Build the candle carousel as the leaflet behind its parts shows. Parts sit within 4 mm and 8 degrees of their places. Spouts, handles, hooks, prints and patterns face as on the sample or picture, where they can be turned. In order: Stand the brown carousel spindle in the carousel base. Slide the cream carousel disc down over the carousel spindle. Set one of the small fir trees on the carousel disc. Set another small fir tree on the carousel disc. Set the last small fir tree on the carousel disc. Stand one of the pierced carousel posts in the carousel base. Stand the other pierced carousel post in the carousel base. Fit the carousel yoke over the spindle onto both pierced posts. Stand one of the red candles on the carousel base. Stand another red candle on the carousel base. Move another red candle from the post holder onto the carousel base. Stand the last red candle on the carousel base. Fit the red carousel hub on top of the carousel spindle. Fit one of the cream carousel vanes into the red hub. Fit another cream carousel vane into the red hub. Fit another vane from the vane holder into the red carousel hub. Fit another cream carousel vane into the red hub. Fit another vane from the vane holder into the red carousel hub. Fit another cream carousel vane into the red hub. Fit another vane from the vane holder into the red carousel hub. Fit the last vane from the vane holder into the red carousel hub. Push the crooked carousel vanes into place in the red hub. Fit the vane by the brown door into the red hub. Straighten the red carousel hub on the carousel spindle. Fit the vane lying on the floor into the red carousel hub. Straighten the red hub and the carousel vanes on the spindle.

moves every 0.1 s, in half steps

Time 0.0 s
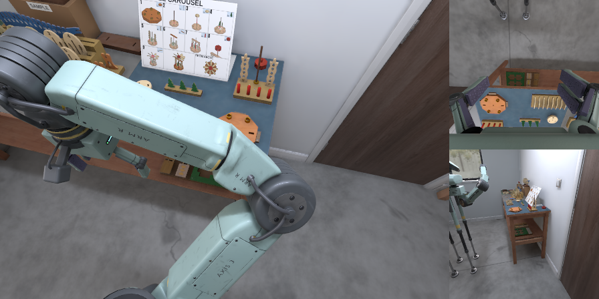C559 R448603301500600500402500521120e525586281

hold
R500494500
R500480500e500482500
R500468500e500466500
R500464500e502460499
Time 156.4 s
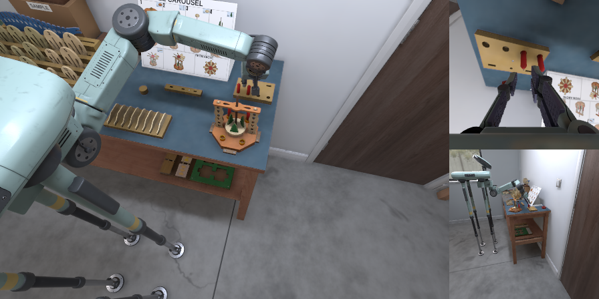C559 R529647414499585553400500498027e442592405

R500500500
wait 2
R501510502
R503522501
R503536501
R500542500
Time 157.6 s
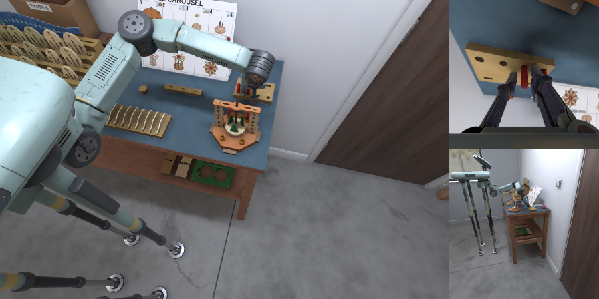C559 R529658414499585553400500498027e443597406

hold
R500500500500500500480
hold
hold
hold
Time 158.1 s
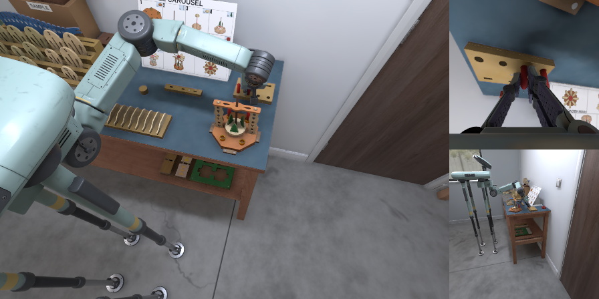C559 R529658414499585553400500498013e443597406

hold
hold
hold
hold
hold
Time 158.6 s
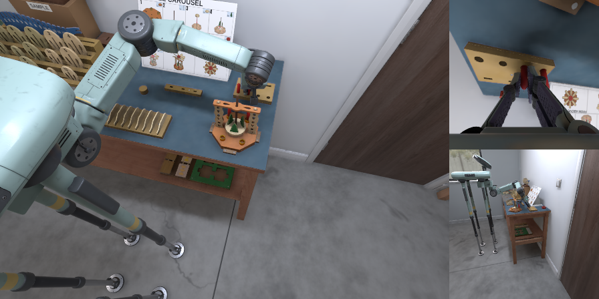C559 R529658414499585553400500498012e443597406

hold
R500488500
R503472497
R515456487
R533450473
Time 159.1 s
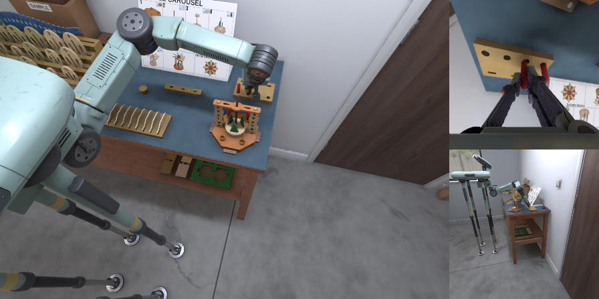C559 R531652412499585553400500498011e444595405

R558462452
R575480434
R578490422502502499500
R572490416
R550492406501510497500
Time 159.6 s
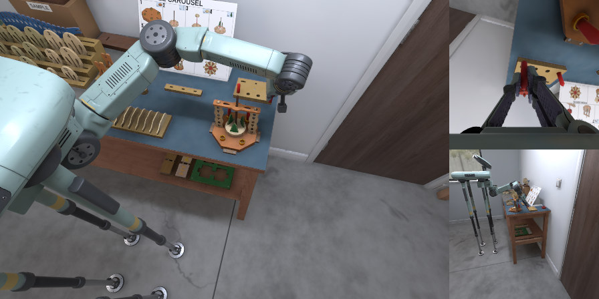C559 R549647393499585553400499499011e462595390

R528494397499520498500
R503496392499528498500
R482500392500532500500
R468502395500532500500
R460502395498532501500e494492502
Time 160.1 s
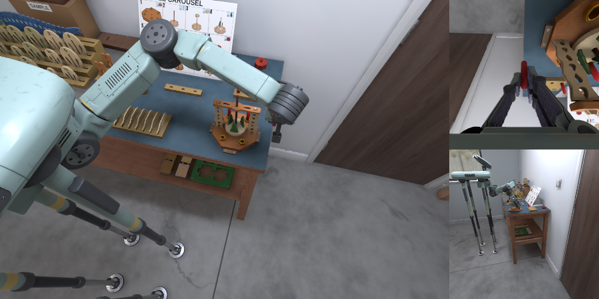C559 R547646365514584552403501525011e465592386

R456502396499532503500
R451504400499532503500
R436500418498532501500
R418498442498530501500
R405496484499530503500
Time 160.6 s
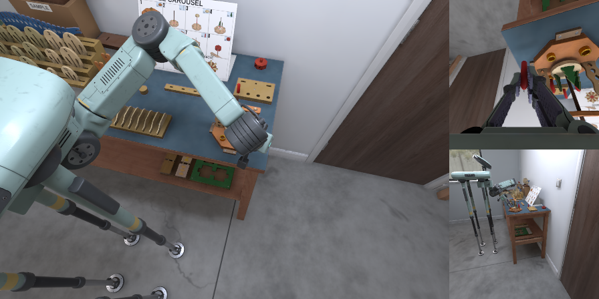C559 R530646344529584546415501552011e460589388

R400494524499530503500
R398494550499530503500e399522591
R408494559501526502500e401550591
R418502560501518502500e406546572
R431508552e417528550
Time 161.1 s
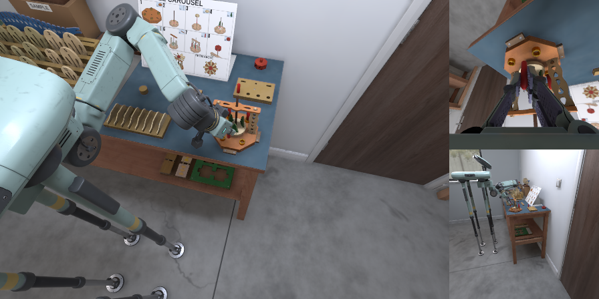C559 R506646356538584538429501570011e436594408

R457516531
R482522514
R497518505
R501510502
hold
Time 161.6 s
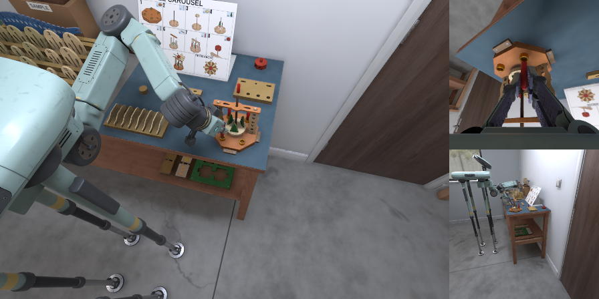C559 R502649359537585538428500570011e430597412

hold
hold
R500506500
R500512500
R500516500
R500514500
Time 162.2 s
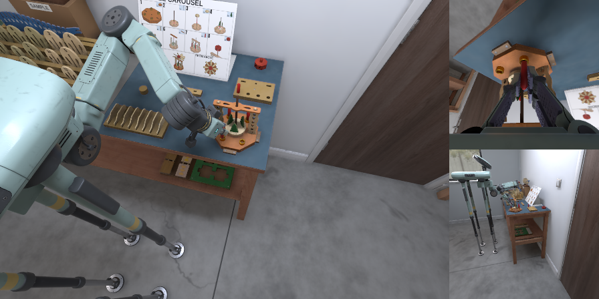C559 R502652359537585538428500570011e431597412

R500516500
R500520500
R500522500
R500524500
R500518500
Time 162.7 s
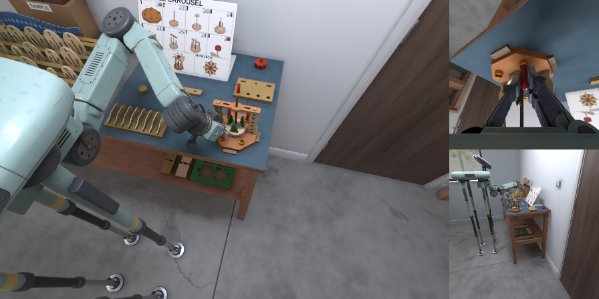C559 R502655359538584539428500570011e431599412

hold
R500518500
hold
R500516500
R500510500
R500502500
hold
R500500500498500501511
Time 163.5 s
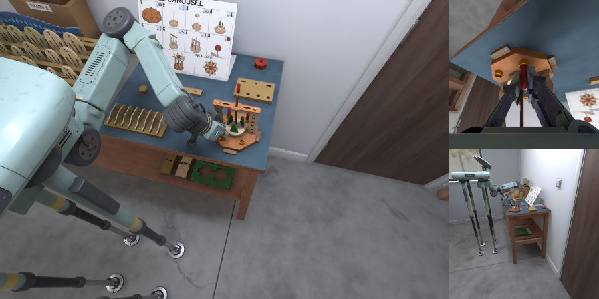C559 R502655359537584538428500570011e431598412

hold
hold
hold
hold
hold
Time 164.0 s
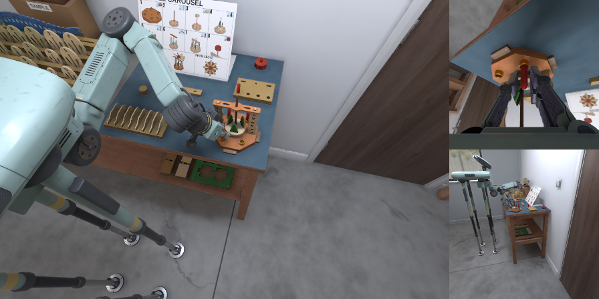C559 R502655359537585538428500570023e431599412

R500490500
R500474500
R500456500
R500442500500500500503
R496430499e492476494
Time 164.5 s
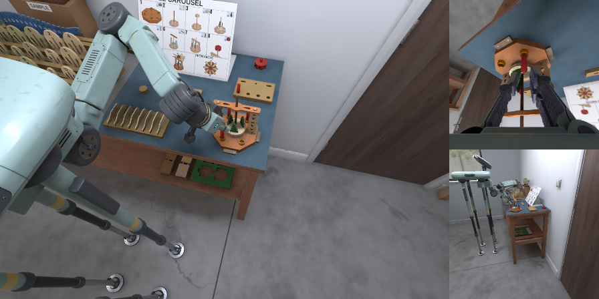C559 R502644359537585538428500570025e429595411

R492422496e491474492
R485410492e488466489
R478402490e485462486
R475394493e483460487
R480402502e484466488
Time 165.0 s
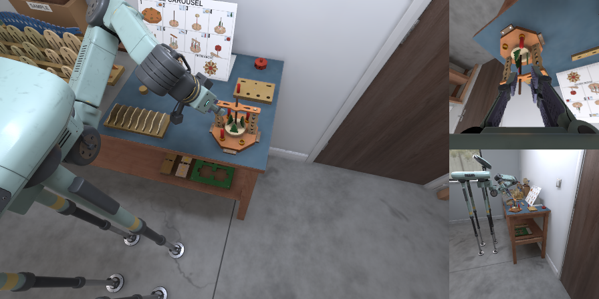C559 R497619357537585538429501570026e426586409

R491424530
R505454561
R523498583
R533534588
R537552589
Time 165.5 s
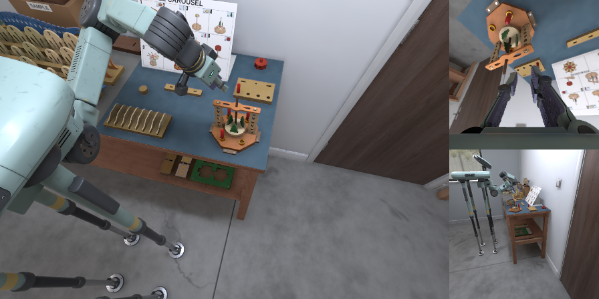C559 R501616375537585537428500570026e418589412

R535556588e479554526
R535556588e480554523
R536558587e480552521
R536556585e484544516
R536556587e486546515
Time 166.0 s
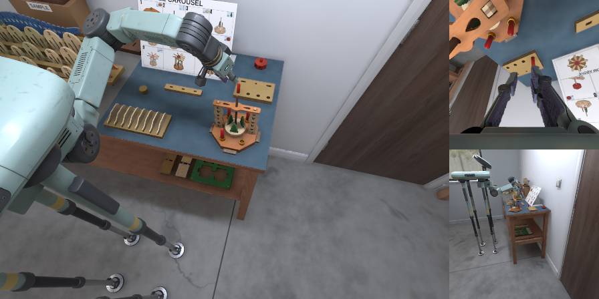C559 R510630398537585538428500570026e413602418

R536556585
R535558583
R530556572
R522554556
R514542531
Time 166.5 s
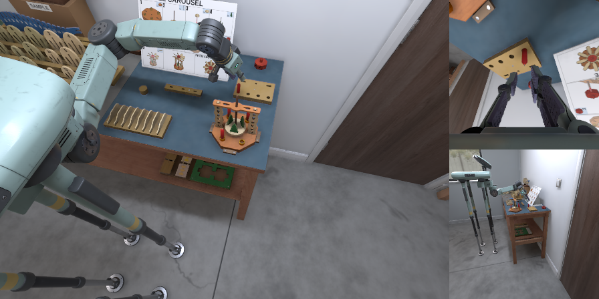C559 R518644416537585538428500570026e412612420

R506530513
R501518502
hold
R502502499
hold
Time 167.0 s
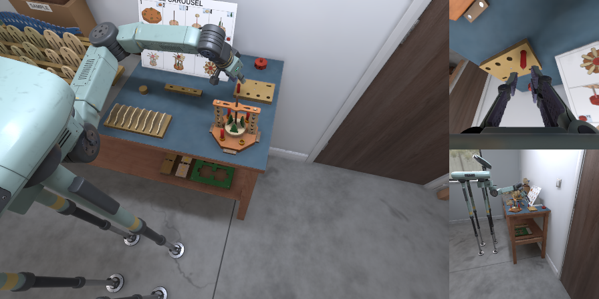C559 R518647417537585538428500570026e411614420

hold
hold
R499510498
R501524497
R502538499e501522502
R502542499e501530504
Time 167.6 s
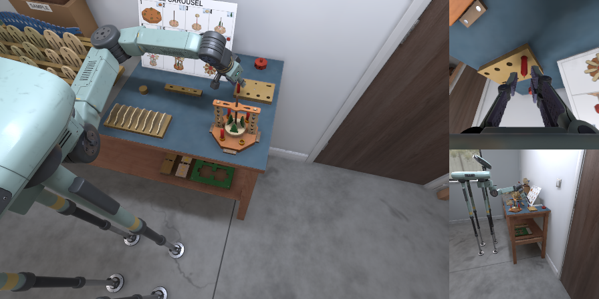C559 R519653417537585538428500570026e411616421

R502538499e499522503
R500528500e496510501
R500518500e496508501
R500506500e500504500
Re500502500
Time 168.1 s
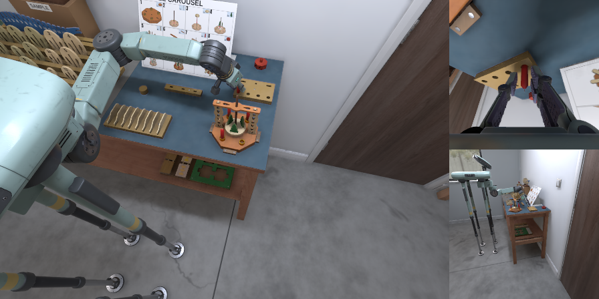C559 R519658416537585538428500570026e411620421

hold
hold
R500500500500500500481
R500502500
hold
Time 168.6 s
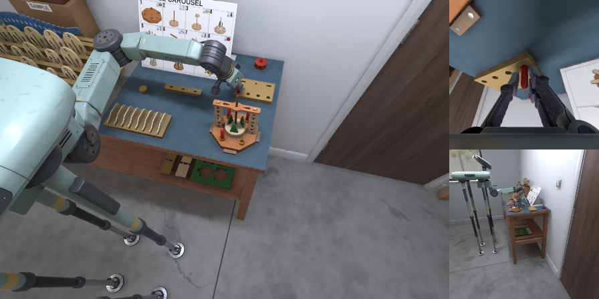C559 R519658416537585538428500570015e411620421

hold
hold
hold
hold
hold
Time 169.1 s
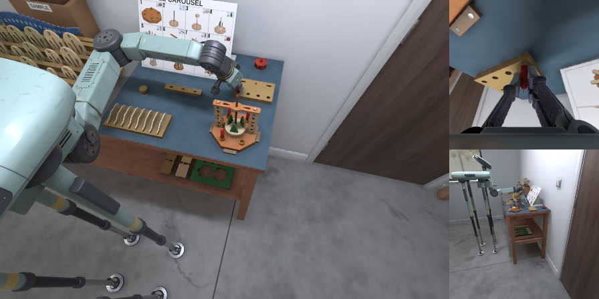C559 R519658416537585538428500570012e411620421

hold
hold
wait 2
R500486500
R497470499
R487448494
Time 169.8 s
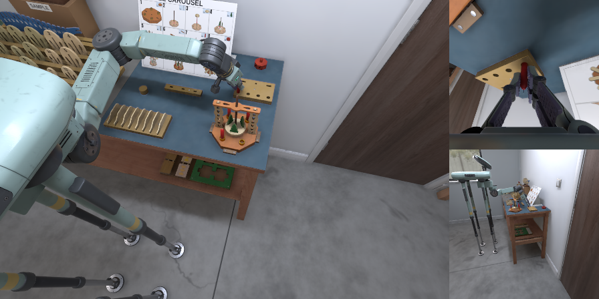C559 R519655416537585538428500570012e411618421

R473432488
R450422476e472468498
R431422468501500502500
R423428462
R423430457
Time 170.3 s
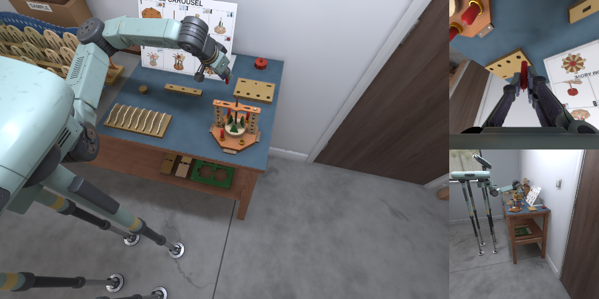C559 R505636410537584538429500570012e402609420

R426436446
R429446430e452438482
R441468414e469438481
R454486401e495452485
R467504391
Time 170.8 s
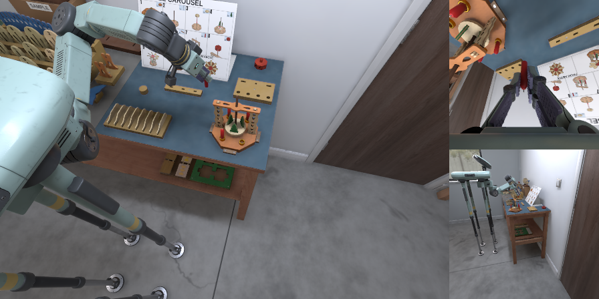C559 R488625391537584539428500570012e394596416

R476518388
R485526389e561468489
R492530389e582472486
R509534392e600468478
R532538404
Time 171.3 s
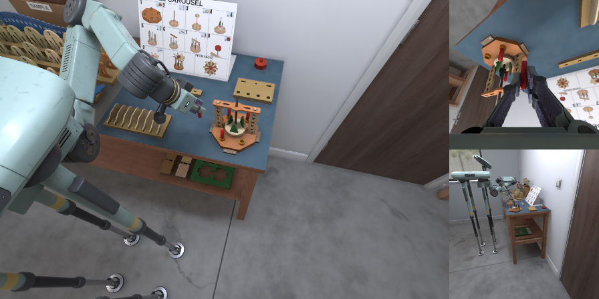C559 R485631362537584539428499570012e411587412

R564542431e610484469
R590540465e600508476
R606538491e591540490
R607534506e578556496
R596536511e561550495
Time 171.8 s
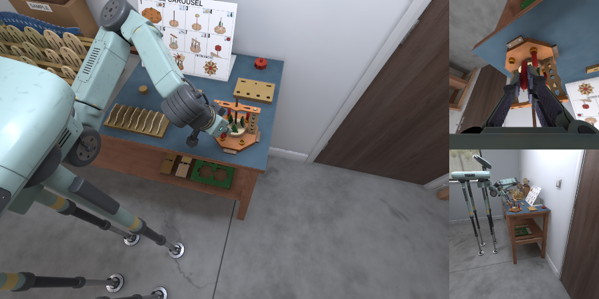C559 R508641353536585538428499570012e437590406

R580538512
R549534509
R523528505
R507518502
R503510501
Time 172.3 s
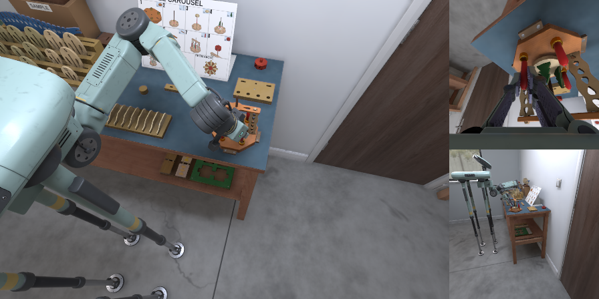C559 R519649355537585538428500570012e444595405

hold
hold
hold
R500506500499500498500
R500512500
R500514500
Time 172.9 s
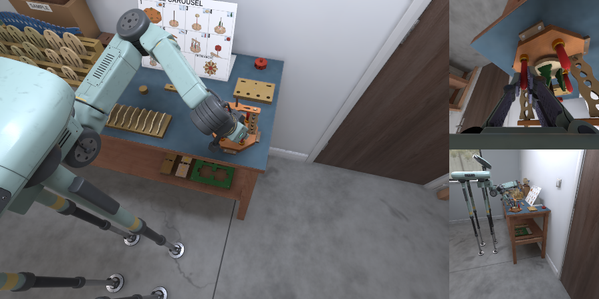C559 R519651355538585538428500570012e444596405

R500514500
R500516500
R499522498
R499526498
R499524498
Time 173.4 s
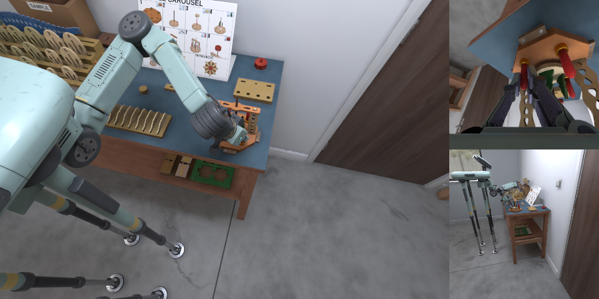C559 R519654355538584539428500570012e445597405

R499520498
hold
hold
R499510498
R499504498
R499502498
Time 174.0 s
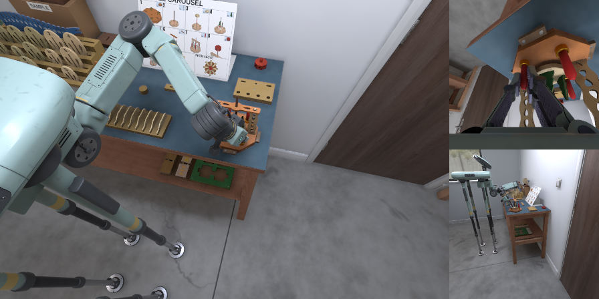C559 R519655355538584539428500570012e445597405

R497502499498500501511
hold
hold
hold
hold
hold
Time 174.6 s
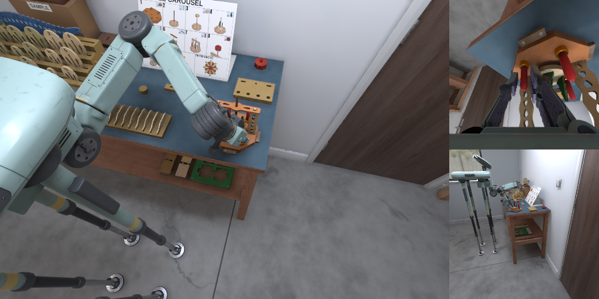C559 R519655355538584538428501570023e444598405

R502486499
R502472499
R500454500
R500438500500500500540e494478494
R500424494500500500540e496472489
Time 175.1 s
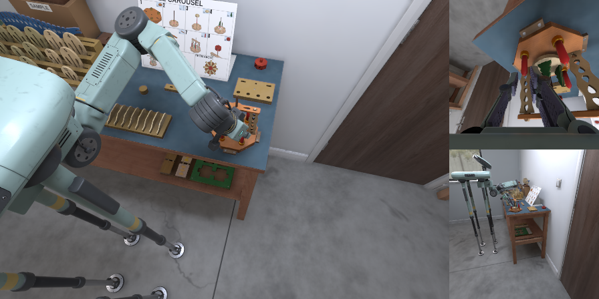C559 R519646354538584538428501570024e443594405

R500416485501498502540e501464483
R497404484501496502540e503456476
R495398491500492500535e498454475
R494400521500490500500e481460487
R494416554500488500500e467474502
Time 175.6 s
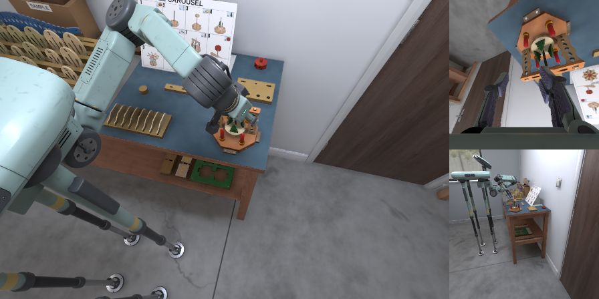C559 R518621353536585540425500566063e442583400

R500444584500488500500e459492517
R509472600500488500500e462506525
R520506603500488500500e471520526
R527528605501488502500e479528526
R531540602501488502500
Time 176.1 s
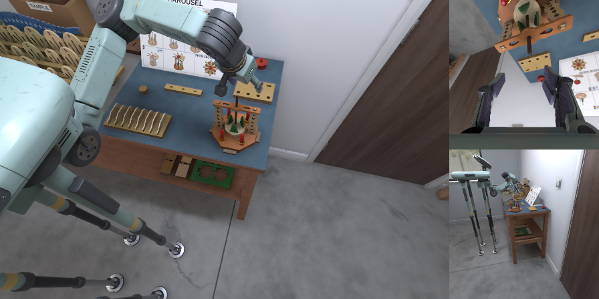C559 R521616378530585542418500558072e433586405

R530542600500488500500
R531544602500488500500
R531544602500490500500
R531544602500490500500
R530542600499488498500e506534513
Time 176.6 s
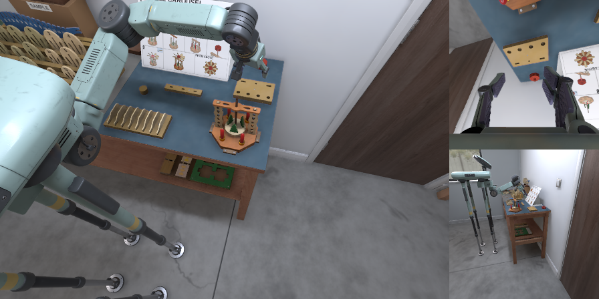C559 R529627404525586544413500549072e432593410

R530542600501488497500e511534509
R532544601502488499500e516532505
R532544599500490500500
R531544602500490500500
R531544602500488500500
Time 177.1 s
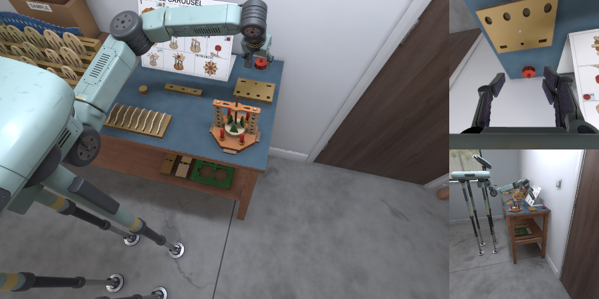C559 R537637431520587546408500540072e436601411

R532542599502488499500
R534542598502490499500
R531542597502490499500
R528544588
R523546570501496497500
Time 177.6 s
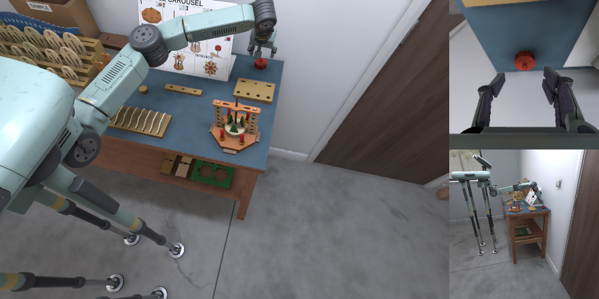C559 R545648456515587547405499531072e449608406

R515538539
R507528515
R505516503
R503510501
hold
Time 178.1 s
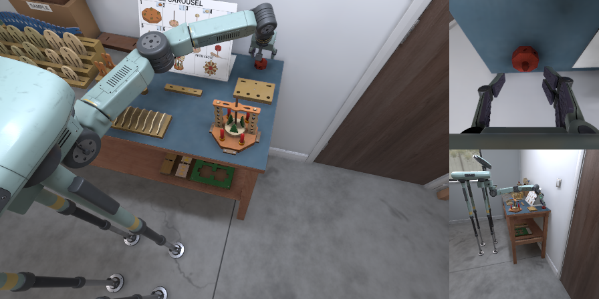C559 R547655462515587548405500530072e452612405

hold
hold
R499508498
R497518499
R497532499
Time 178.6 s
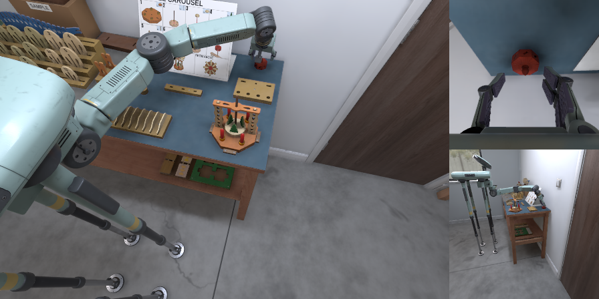C559 R546658462515586548405500530072e451613406

R498538501
R500534500
R500524500
R500514500
R500506500
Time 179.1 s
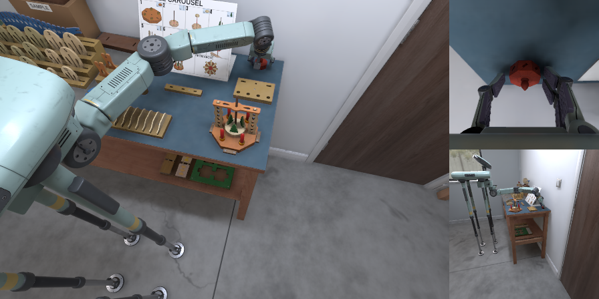C559 R546664462515586548405500530072e450616407

hold
R500500500500500500472
hold
hold
hold
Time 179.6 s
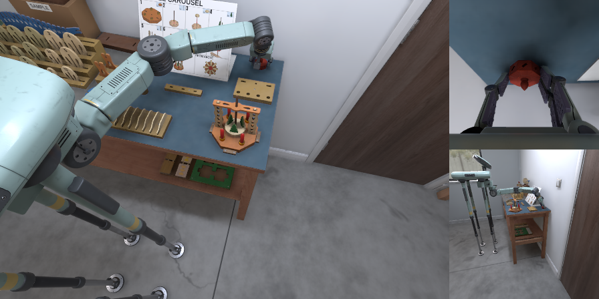C559 R546664462515586548405500530054e450616407

hold
hold
hold
hold
hold
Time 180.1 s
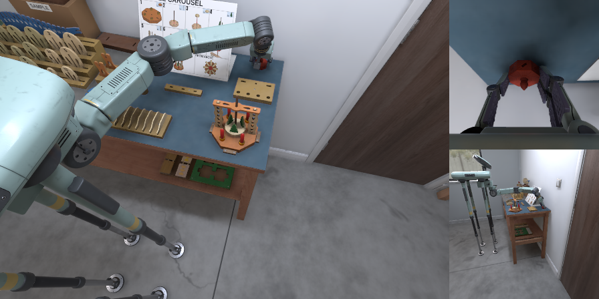C559 R546664462515586548405500530053e450616407

hold
hold
hold
R501490497
R502478493
R502462480
